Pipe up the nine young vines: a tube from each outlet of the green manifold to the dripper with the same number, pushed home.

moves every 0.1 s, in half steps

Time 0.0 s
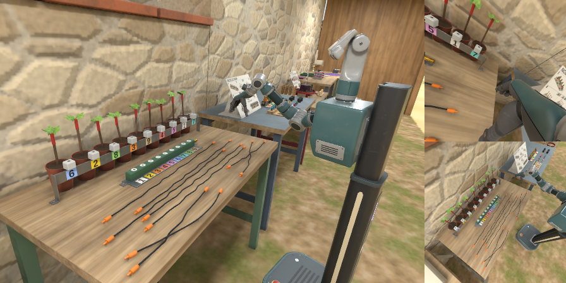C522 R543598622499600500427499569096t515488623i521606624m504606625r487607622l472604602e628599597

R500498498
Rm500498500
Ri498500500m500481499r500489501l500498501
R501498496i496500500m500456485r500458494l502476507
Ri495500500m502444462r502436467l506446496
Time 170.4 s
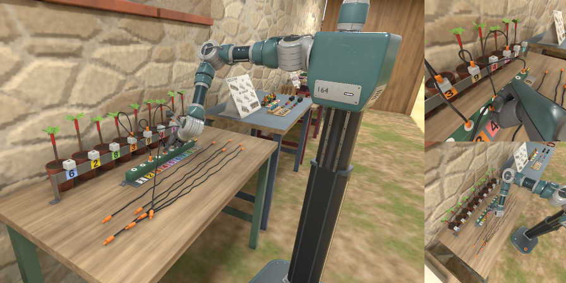C522 R451617519438578503506501600001t514535625i517558627m506545563r490543556l478542551e501516537

hold
hold
hold
R502498500
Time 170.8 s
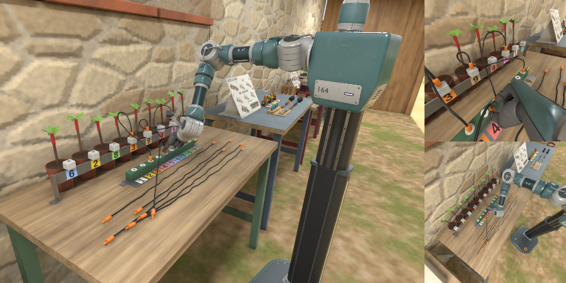C522 R451617520437577504507501600001t514535625i516558627m506545563r490543556l478542551e501517536

hold
R500498500
R498500500
hold
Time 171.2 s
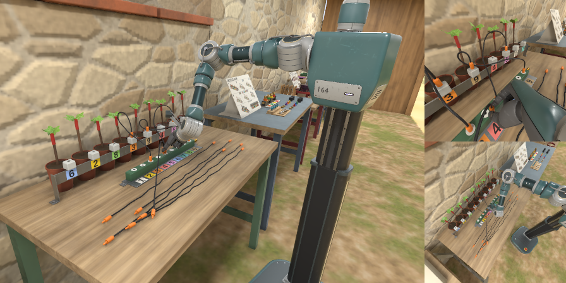C522 R450617520437577504507501600001t514535625i516558627m506545563r490543556l478542551e501517536

hold
hold
R486504501500500498500e492498489
R470510502
R467508501500500498500
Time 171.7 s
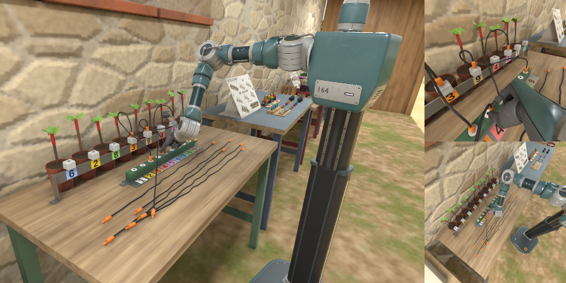C522 R447618520437578504507501600001t514535625i516558627m506545563r490543556l478542551e500517534

R480506502
R492504502t503511497
R500506502
R502504500
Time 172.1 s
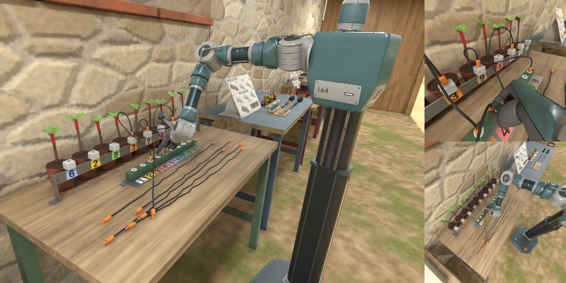C522 R444620520438578504507501600001t514535625i516558627m506545563r490543556l478542551e499518532

R502502500
hold
R504500499
hold
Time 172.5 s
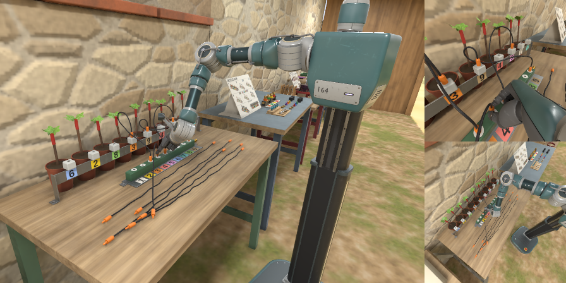C522 R444621520438578504507501600001t514535625i516558627m506545563r490543556l478542551e498518532

hold
hold
hold
R504498501
hold
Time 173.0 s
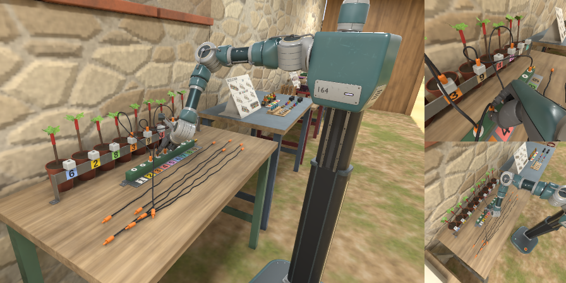C522 R444621520438578504507501600001t514535625i516558627m506545563r490543556l478542551e498518532

hold
hold
R502500500
R502502500
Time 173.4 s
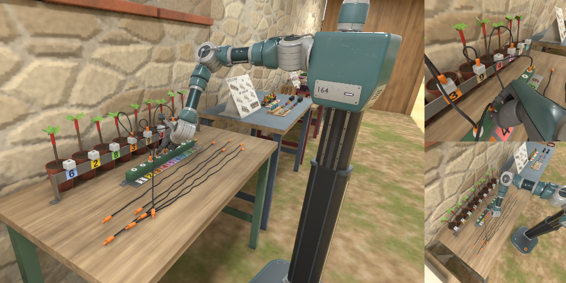C522 R444621520438578504507501600001t514535625i516558627m506545563r490543556l478542551e498518532

R504504499
R504504499
hold
R502500500
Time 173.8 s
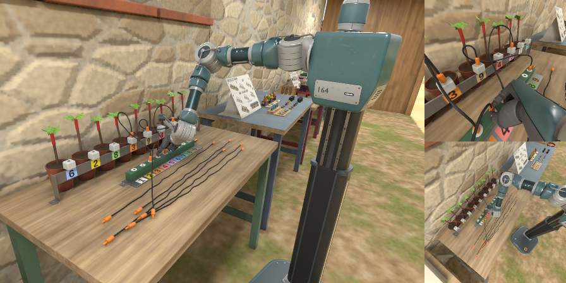C522 R444622520438578504507501600001t515535625i516558627m506545563r490543556l478542551e498519531

Rt503513496i501488496
Rt504515495i502486495
Rt503517494i502484494
Rt504519493i503483493
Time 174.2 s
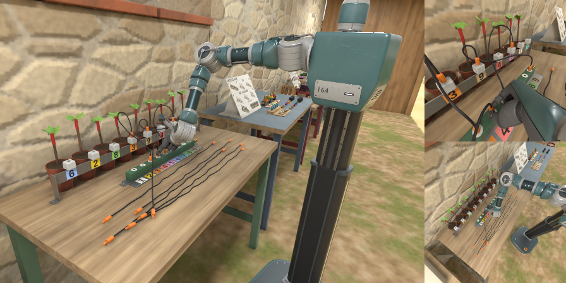C522 R444622520438578504507501600001t515535625i516558626m506545563r490543556l478542551e498519531

Rt503516494i502485494l500500499
Rt504518494i503483494
Rt503512496i502488496
Rt503510497i502489497
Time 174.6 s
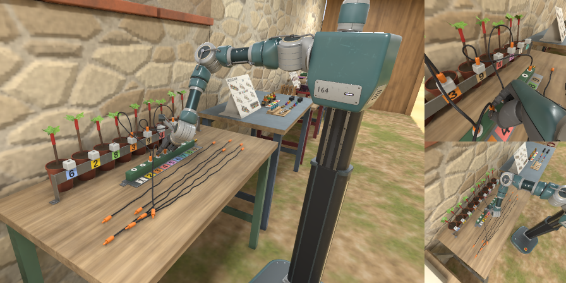C522 R444622520438578504507501600001t515536624i516558626m506545563r490543556l478542551e498519531

Rt503514495i503485495
R502500502t503515495i503484495
R504502501i502483494
R504506501t502516495
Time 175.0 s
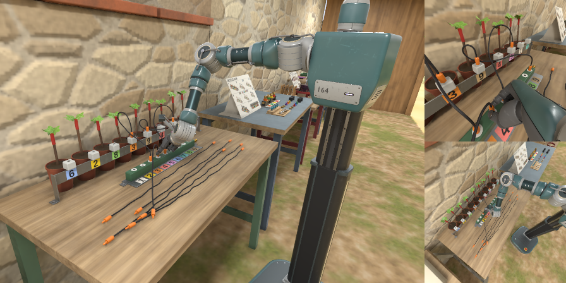C522 R444622520438578504507501600001t515536624i516558627m506545563r490543556l478542551e498519531

R504508501t503517494i502482493
R504512501t503520492i504480492
R506512499t503523491i504477491
R504508499t503526489i504475489
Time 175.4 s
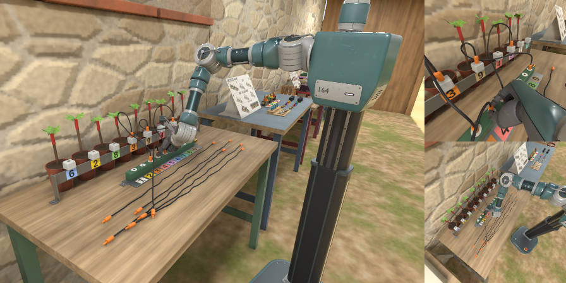C522 R445623520438578504507501600000t517536624i519558627m506545563r490543556l478542551e498519530

R502502500t502528487i502471486
R500496500t503531486i504469484
R500494498
hold
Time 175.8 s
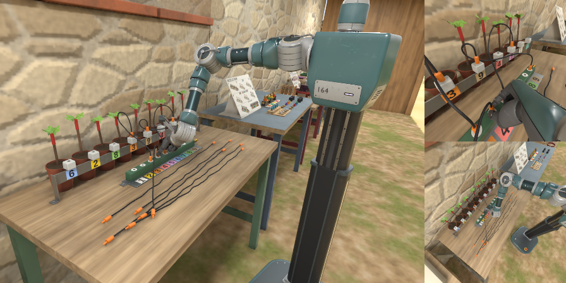C522 R444623521438578504507501600000t515536624i516557626m506545563r490543556l478542551e498519531

Rt503523490i504477490
Rt502515495i502484495m500500499r500501499
hold
Ri502485495
Rt501507498i501492498
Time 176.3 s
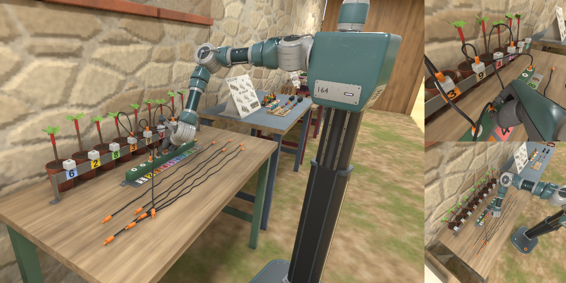C522 R444623520438578504507501600001t515536624i516558627m507545562r490543555l478542550e498519531

R502496500500500498500t500501500i500500499m500500501r500499501
Rt500499500i500501500
R502496500499500496500t500499500i500501500
R500490500499500484500t501498500i500501500
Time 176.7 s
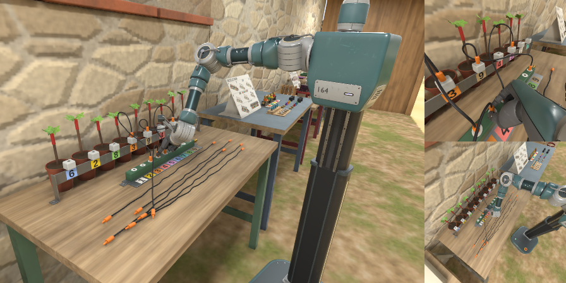C522 R444622520439579504507501600003t514534625i515560627m507545563r490542556l478542550e498519531

R496484501499500467500t501497499i500502499
R492482502498500451500t500494499i499507498m500500503r500500503l500500503
R490480502496500442500t500495500i499505499m500498506r500499504l500499503
R490482502494500440500t500498500m500497506r500497505l501498506
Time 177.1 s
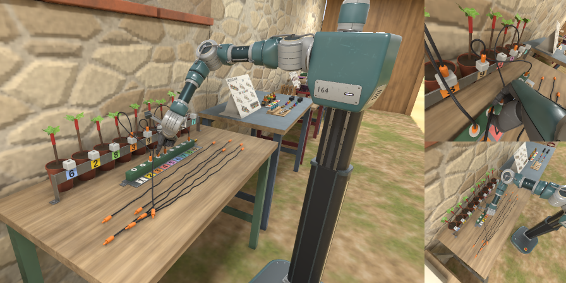C522 R444620521462592503508500600009t515530624i515563626m507545564r490542557l478542552e499516533

R492486500495498446500i500499500m500499506r500498506l501499503
R496492499496498462500i500499500l501498504
Rm500501504r500501503l501499503
Ri500499500r500500502
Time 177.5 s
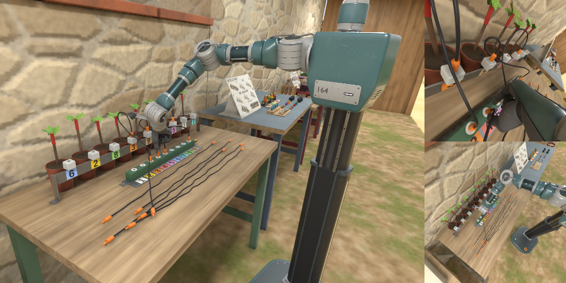C522 R443618521494600499507501600010t515529624i515565626m507543571r490540564l479539557e497516530

R504498499500500500500r500500502l500500502
Rm499500502
hold
hold
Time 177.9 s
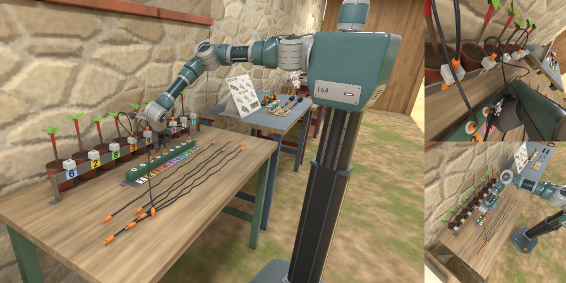C522 R443618521494600499507501600009t515529624i515564626m506543574r490540566l478539559e497516530

Ri500498500
Rt500504500i501494500
R502498500502500500500
Rt500504500i501494500
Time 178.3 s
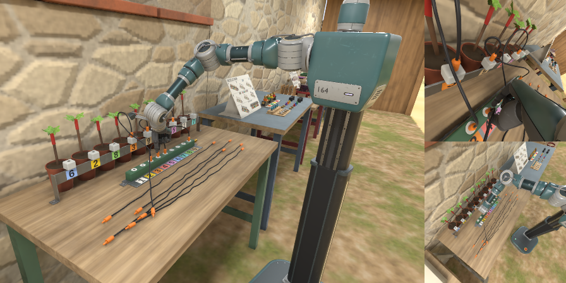C522 R443618521495600500507500600004t515532624i516559626m506543574r490540566l478539559e497516530

Rt500504500i500494500
Rt500504500i500494500
Rt500504500i500494499
R502500500t500504500i501493498
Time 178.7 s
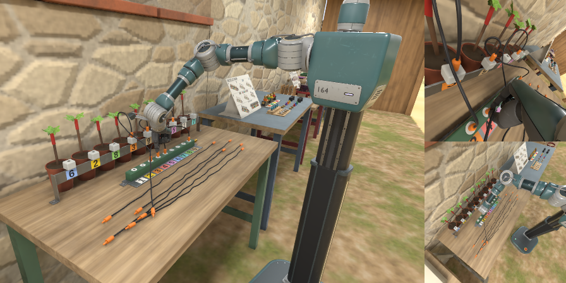C522 R443618521495600500507500600000t515536624i516554626m506543574r490540566l478539559e497516530

R502502500t500504500i501494498
R502508500t500505500
R504512499t500506500i500499500
R504512499t501505498i501495498m500500499
